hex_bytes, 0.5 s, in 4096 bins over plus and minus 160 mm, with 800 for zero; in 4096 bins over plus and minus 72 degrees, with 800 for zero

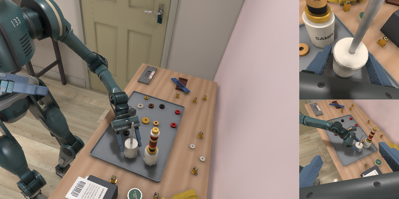R -264 329 395, 65 56 52, 73 -28 -62, 110. L -6 696 488, 32 58 -75, -92 0 -39, 66. Base. Camera 758, 7 66 75, 99 -10 0

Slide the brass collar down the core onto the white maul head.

8008008008008008000007767F86967FD7FF7FD4E3800800800
